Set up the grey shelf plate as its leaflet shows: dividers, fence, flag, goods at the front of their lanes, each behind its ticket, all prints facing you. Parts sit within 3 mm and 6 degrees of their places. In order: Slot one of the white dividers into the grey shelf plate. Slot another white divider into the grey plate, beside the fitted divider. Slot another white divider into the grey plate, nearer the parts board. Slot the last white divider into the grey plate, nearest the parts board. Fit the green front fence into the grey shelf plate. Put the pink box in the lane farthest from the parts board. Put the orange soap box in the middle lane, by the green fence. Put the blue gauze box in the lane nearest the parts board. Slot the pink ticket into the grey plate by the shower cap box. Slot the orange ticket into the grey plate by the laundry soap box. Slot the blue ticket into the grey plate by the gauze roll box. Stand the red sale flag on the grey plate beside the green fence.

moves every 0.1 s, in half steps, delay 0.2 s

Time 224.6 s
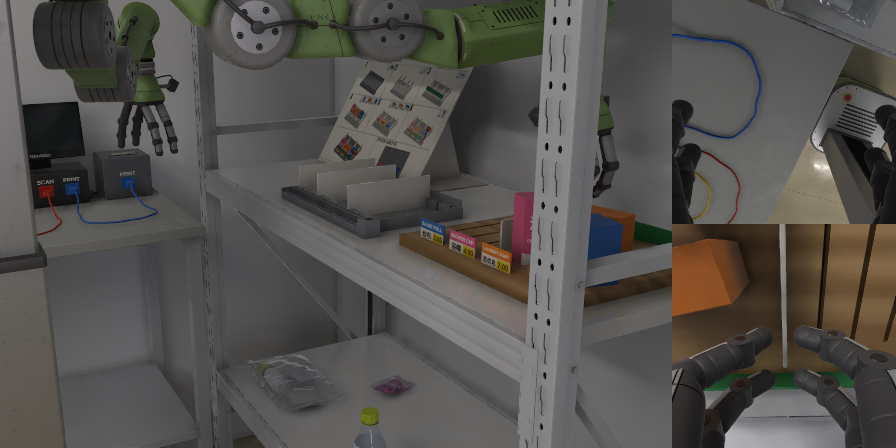C516 R592569534507600505452499588014t518485646i518515647m482515647r482485647e514507507 L397572663501600500572500431126t518574647i518426647m482426647r482574647e400528589

hold
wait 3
R496498499
hold
hold
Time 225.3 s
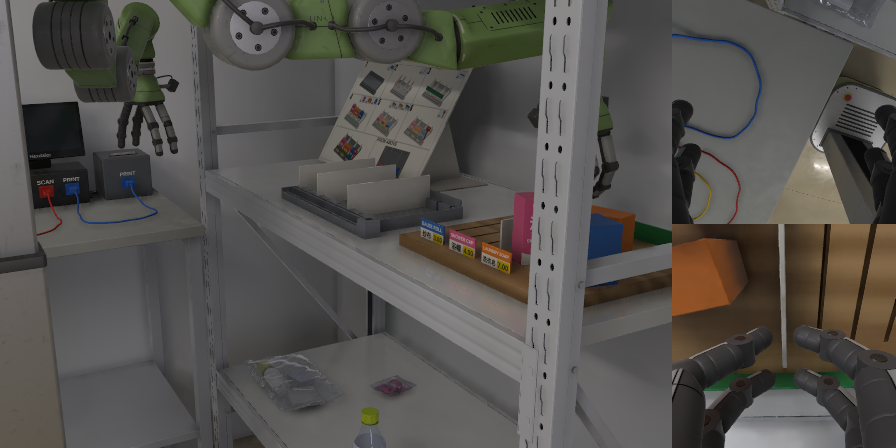C516 R592569535508600505452500588014t518485646i518515647m482515647r482485647e514507507 L397572663501600500572500431126t518574647i518426647m482426647r482574647e400528589

hold
R498516498
R498532498498500500500
R496534497
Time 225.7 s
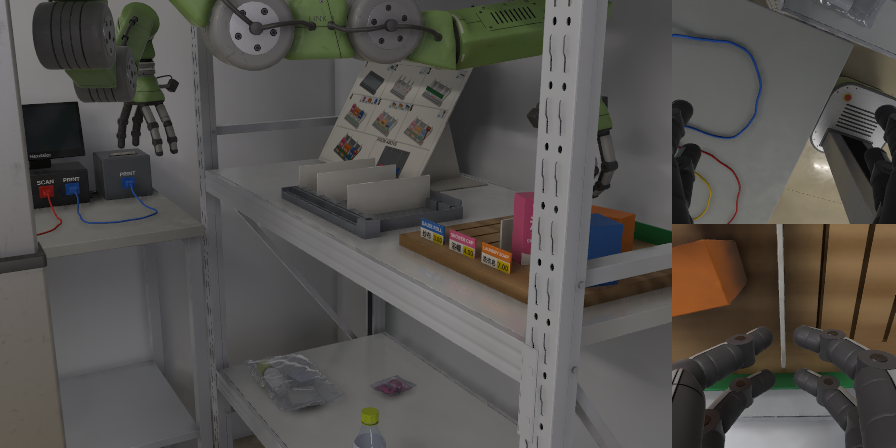C516 R592569535508600505452500588014t518485646i518515647m482515647r482485646e514507507 L397572663501600500572500431126t518574647i518426647m482426647r482574647e400528589

R498528498t500502500i500497500m500497500r500503500
R498518500t500504500i500495500m500494500r500505500
R498506500t500504500i500495500
Rt500504500i500494500m500494500r500505500
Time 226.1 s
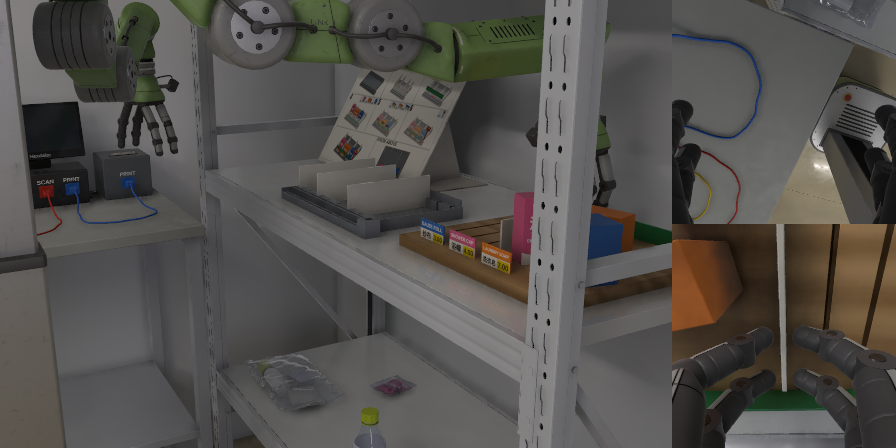C516 R592577535507600504452500588012t518486646i518514647m482514647r482486647e514509508 L397572663501600500572500431126t518574647i518426647m482426647r482574647e400528589

Rt500504500i500494500m500494500r500505500
Rt500504500i500494500r500505500
Rt500501500i500497499m500497499r500502499
Rt500513493i500480488m500479488r500520489
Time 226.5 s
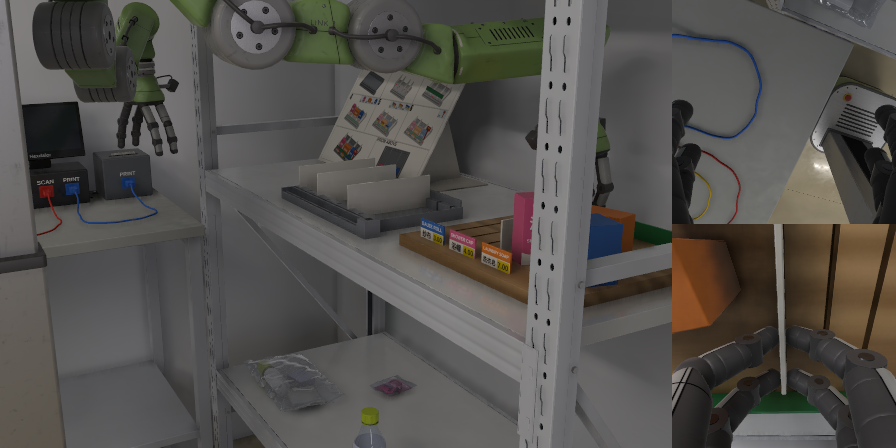C516 R592577535508600504452500588001t518491647i518508648m482508648r482491648e514510508 L397572663501600500572500431126t518574647i518426647m482426647r482574647e400528589

Rt500525485i500464474m500463474r500536475
R498496498t500532477i500456463m500456462r500545463
R496480497t500531478i500457464m500457463r500544464
R496464497502500500500t500530479m500457465r500543466
R492462503
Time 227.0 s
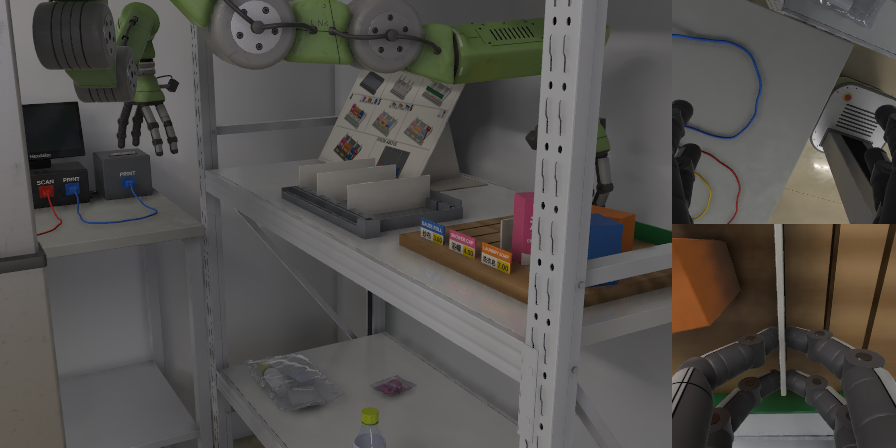C516 R592577535508600504452500588000t518493646i518506646m482506646r482493646e514510508 L397572663501600500572500431126t518574647i518426647m482426647r482574647e400528589

R484470510
R466482526e478512511
R450492543
R435496558
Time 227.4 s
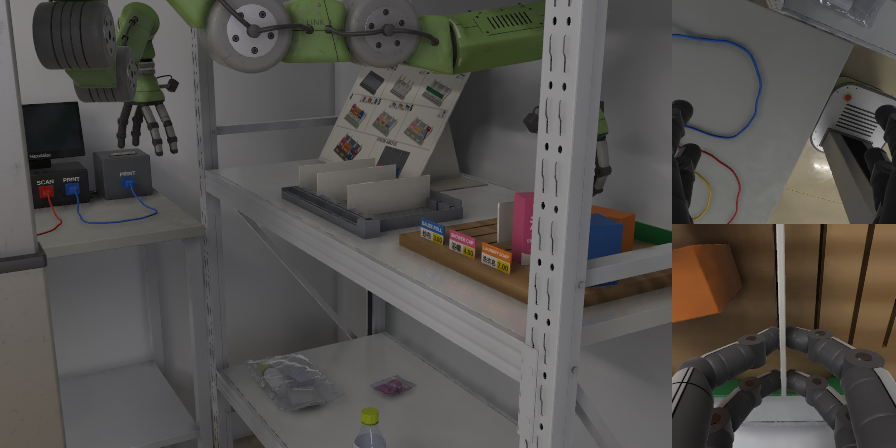C516 R591570536508600505452500588000t519493645i518506646m482506646r482493646e512508508 L397572663501600500572500431126t518574647i518426647m482426647r482574647e400528589

R428494565
R424496566500502500500
R424496568
R424496566
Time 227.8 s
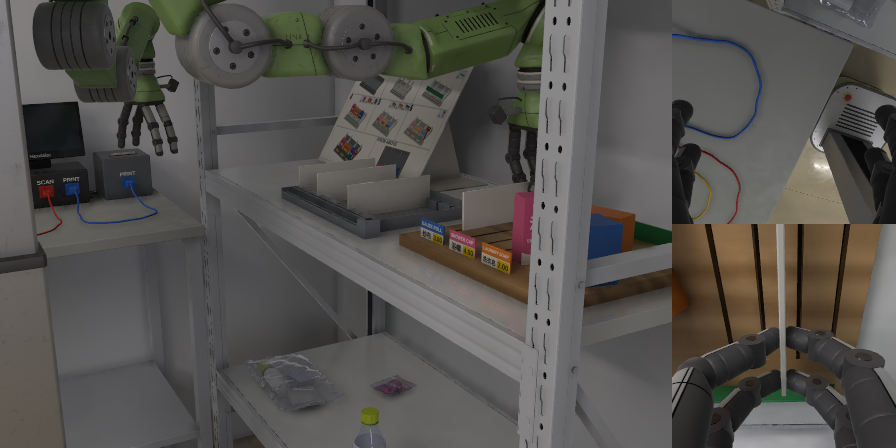C516 R578569548508600504452500588000t519493645i518506646m482506646r482493646e503513512 L397572663501600500572500431126t518574647i518426647m482426647r482574647e400528589

R426496566
R426496566
R428496565
R436498556
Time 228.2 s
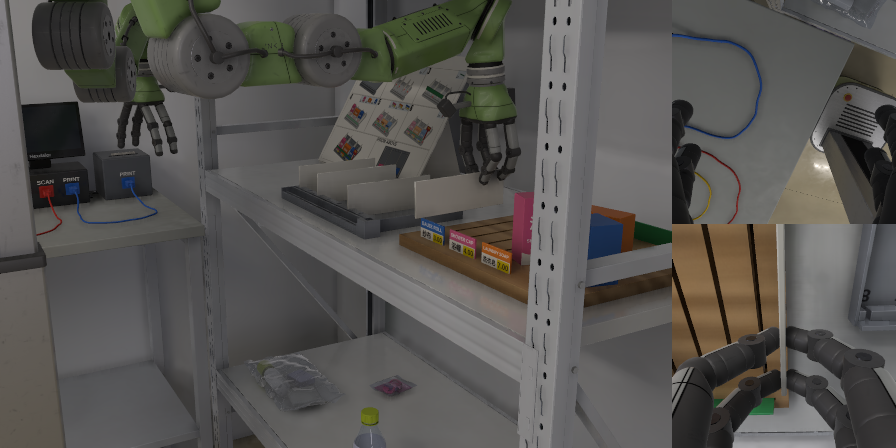C516 R562568563509600504453500588000t519493645i518506646m482506646r482493646e493515517 L397572663501600500572500431126t518574647i518426647m482426647r482574647e400528589

R447504545
R466512528
R482522512
R496516501
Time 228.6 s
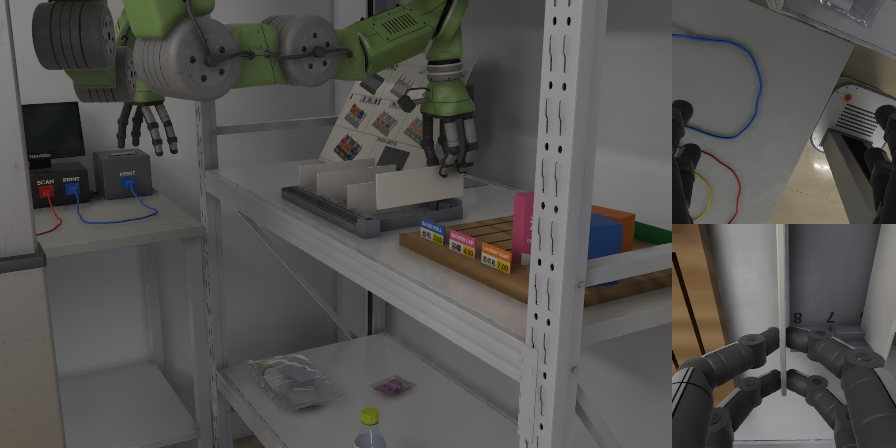C516 R547568577509600504453500588000t519493645i518506646m482506646r482493646e485516522 L397572664501600500572499431126t518574647i518426647m482426647r482574647e400528589

hold
hold
hold
hold
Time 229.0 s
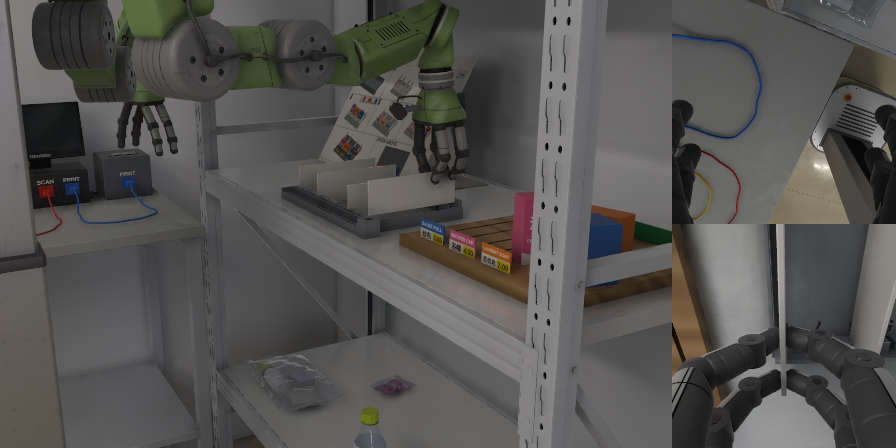C516 R546571578508600504453500588000t519493645i518506646m482506646r482493646e485517522 L397572663501600500572500431126t518574647i518426647m482426647r482574647e400528589

hold
R499498496
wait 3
R501498496
R502500498502500502500
R504502499
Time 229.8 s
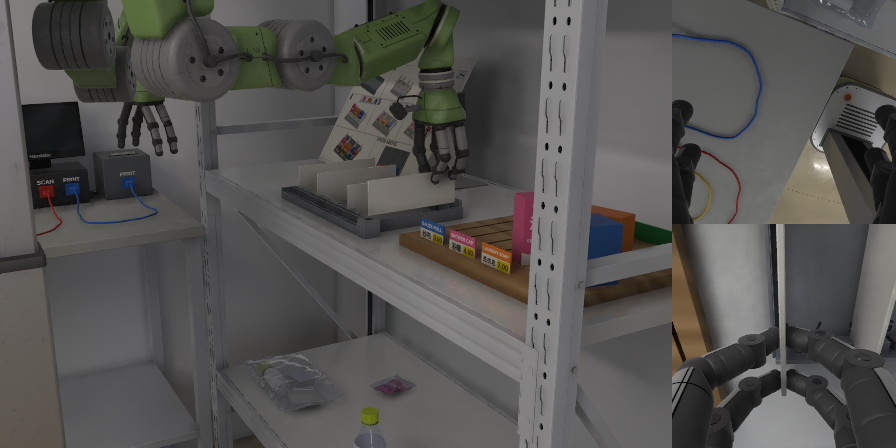C516 R546571577508600504453500588000t519493645i518506646m482506646r482493646e485517522 L397572663501600500572500431126t518574647i518426647m482426647r482574647e400528589

R504504499
R502504498
R500506498
R499506496502498500500
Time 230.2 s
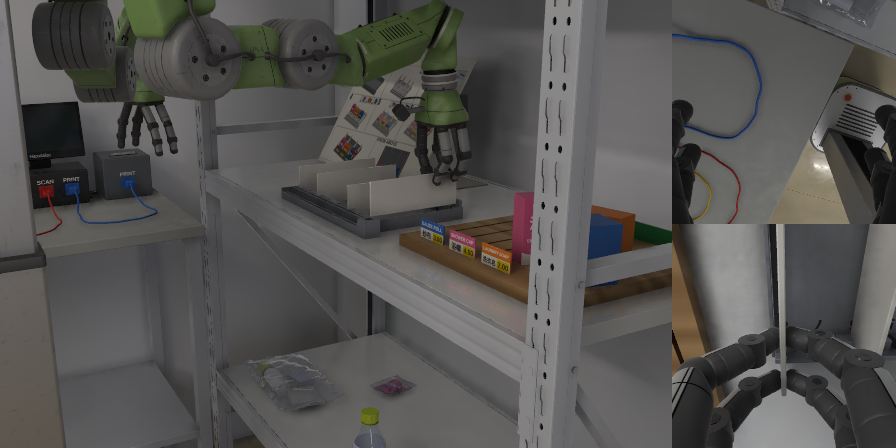C516 R547572578507600505453499588000t519493645i518506646m482506646r482493646e486517522 L397572664501600500572500431126t518574647i518426647m482426647r482574647e400528589

R499508496
R499508496500500500500
R498508498
R498508498
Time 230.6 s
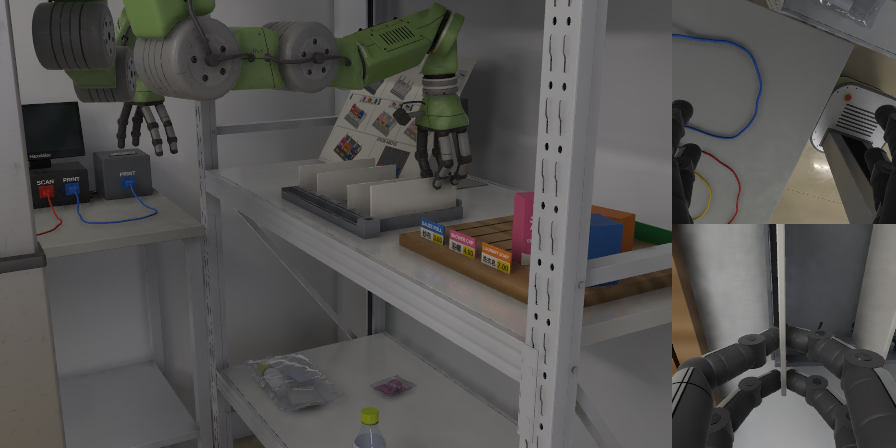C516 R547574578507600506452498588000t519493645i518506646m482506646r482493646e486518522 L397572664501600500572499431126t518574647i518426647m482426647r482574647e400528589

R499508496
R499508496
R499508496
R501508496
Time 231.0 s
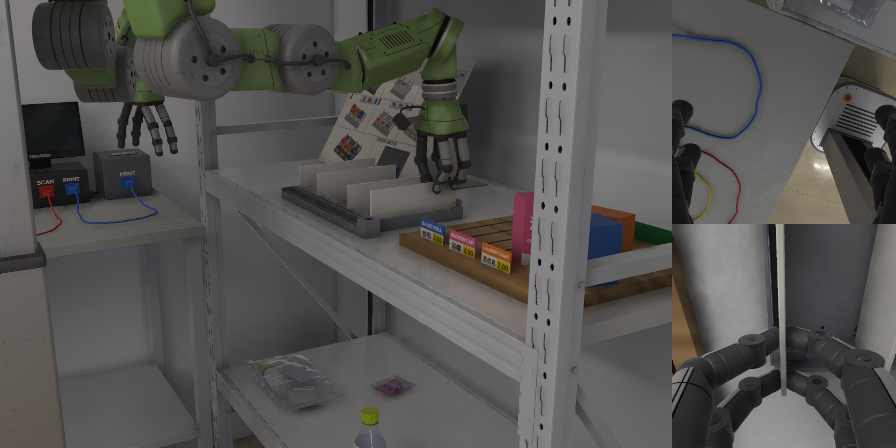C516 R547576578507600505452499588000t519493645i518506646m482506646r482493646e486518522 L397572664501600500572499431126t518574647i518426647m482426647r482574647e400528589

R501508496
R499506496
hold
hold
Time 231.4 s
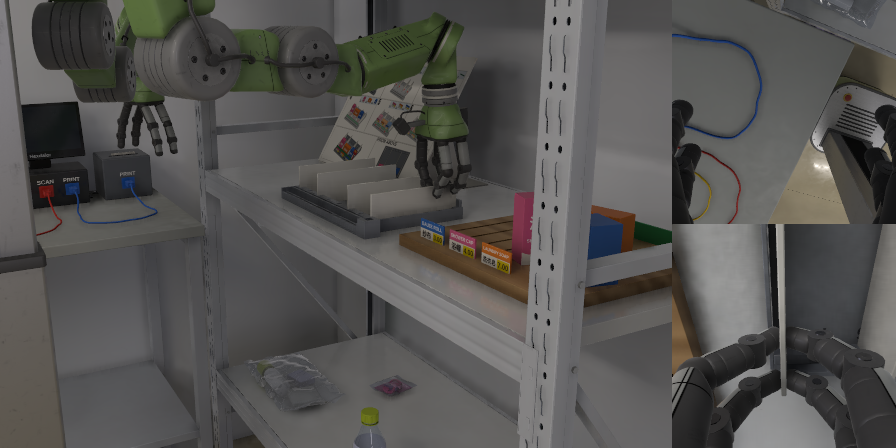C516 R547578578507600506452498588000t519493645i518506646m482506646r482493646e486519522 L397572663501600500572499431126t518574647i518426647m482426647r482574647e400528589

R499502496t500516491i500475485m500475486r500525486
R499500496t500499500i500499500m500499500r500501500
Ri500501500m500501500r500499500
Rt500499500i500501500m500501500r500499500
Rt500499499i500501499m500501499r500499499
Rt500498499i500502499m500502499r500498499
Rt500494501i500506500m500507500r500495500
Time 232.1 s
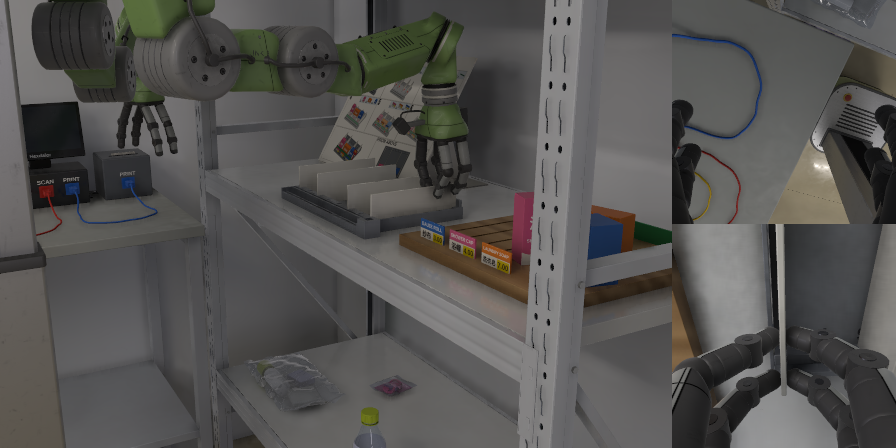C516 R547578578507600505452498588002t519491646i518509647m482508647r482490646e486519522 L397572664501600500572499431126t518574647i518426647m482426647r482574647e400528589

R498496498i500507500m500507500
R498480498t500497502i500505501m500505501
R498464498i500502500
R501460496502502500500
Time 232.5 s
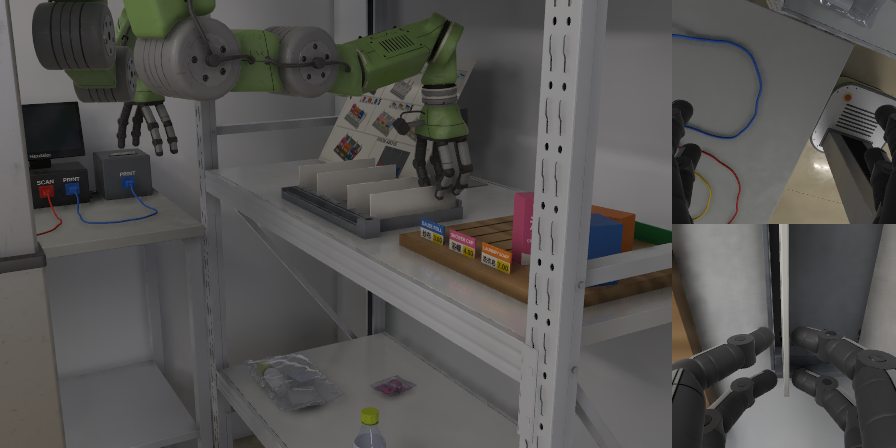C516 R547576578507600505452499588014t519485646i518515646m482515646r482486646e486519522 L397572664501600500572500431126t518574647i518426647m482426647r482574647e400528589

R505466495502506500500
R513480492502512498500
R521492491502520498500
R530498488504526499500e516502500 Le500498500
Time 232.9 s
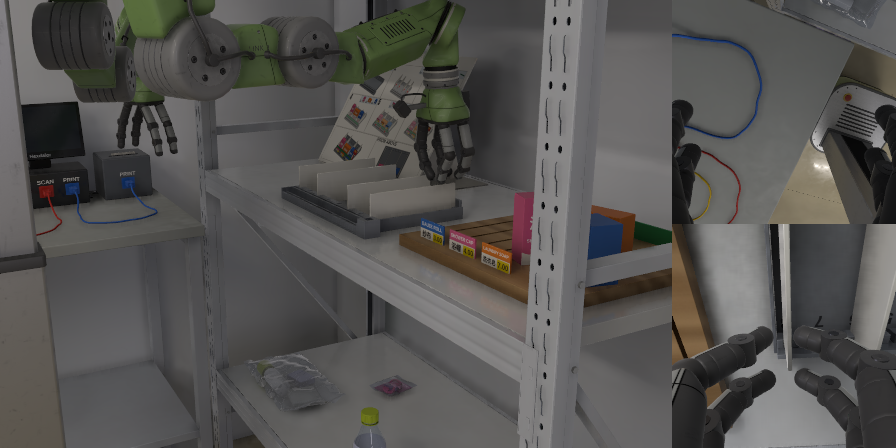C516 R548570577508600506457498590014t519485647i518515646m482516647r482485646e486516521 L397572663501600500572499431126t518574647i518426647m482426647r482574647e400528589

R536500485506532497500
R539500483506536497500
R538498485506536497500
R539500483506534497500
